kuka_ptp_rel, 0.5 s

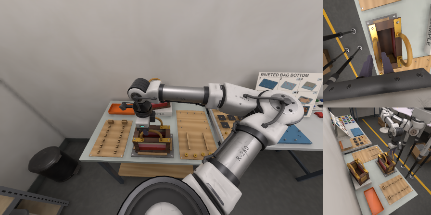R joints 56 106 -78 136 -71 87 -10, 552 85 217, 0 0 -100, 100 2 0, 24. Torso joints 670. Base. Camera 252 3 659, 71 3 -70, 4 -100 0

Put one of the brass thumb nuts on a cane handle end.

PTP_REL {A1 18.05, A2 -2.28, A3 4.70, A4 1.16, A5 2.19, A6 4.33, A7 -3.82}
GRIP(34.3)
